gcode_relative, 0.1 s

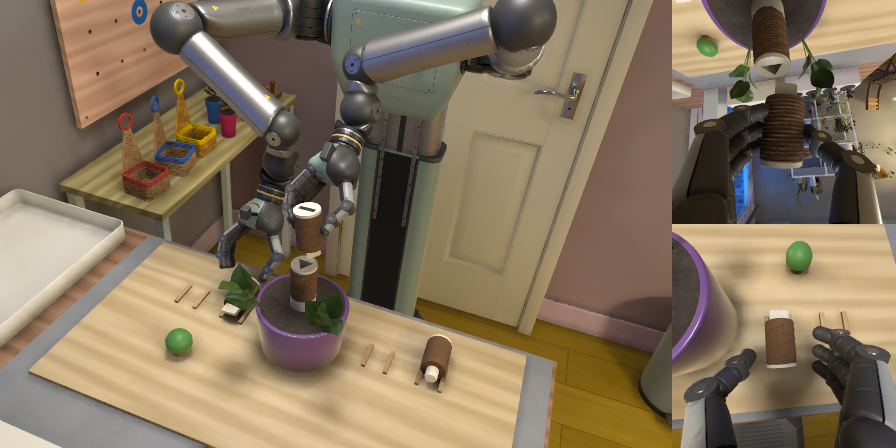R 537 -157 93, 57 -7 -82, -2 -100 8, 65, tips 0 -42 145, 23 41 146, 0 41 147, -23 41 147. L 598 10 301, 81 -5 -59, 17 97 16, 41, tips 0 29 144, 23 -25 146, 0 -30 146, -23 -28 146. Base. Camera 1365 311 901, -77 -26 -59, -36 93 6

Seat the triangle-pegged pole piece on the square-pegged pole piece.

T1 G91 G1 X0.0 Y0.0 Z0.0 A0.0 B0.0 C0.0 S64.9
T2 G91 G1 X1.1 Y-1.9 Z0.2 A-1.2 B0.1 C1.7 S26.3
